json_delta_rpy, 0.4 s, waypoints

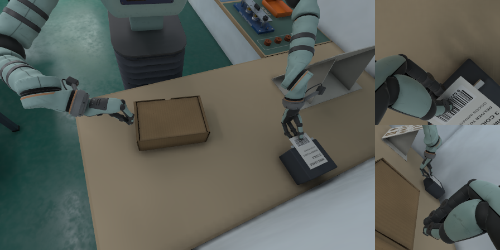R 517 -128 154, 11 41 -91, 22 88 42, 0, tips 12 33 105, 18 40 105, 3 40 105. L 651 419 73, 94 12 -31, 31 5 95, 2, tips 13 -30 105, 18 -42 106, 4 -46 105. Base. Camera 819 -87 628, -46 22 -86, 26 96 10

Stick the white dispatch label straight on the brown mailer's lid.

{"right": {"position": {"x": 0.3, "y": 0.2, "z": -0.2}, "thumb": {"thumb_x": 1.1, "thumb_y": 4.4, "thumb_z": -1.1}, "index": {"index_x": 0.1, "index_y": 1.0, "index_z": 0.0}, "middle": {"middle_x": 0.0, "middle_y": 0.4, "middle_z": -0.3}}, "left": {"position": {"x": -3.6, "y": -0.4, "z": 3.6}, "grip": 0.00, "thumb": {"thumb_x": 2.5, "thumb_y": -21.6, "thumb_z": -9.1}, "index": {"index_x": -1.5, "index_y": 13.7, "index_z": -6.2}, "middle": {"middle_x": 0.0, "middle_y": 6.7, "middle_z": -3.0}}, "base": {"forward": 0.0, "left": -0.2, "turn_left": 0.0}}
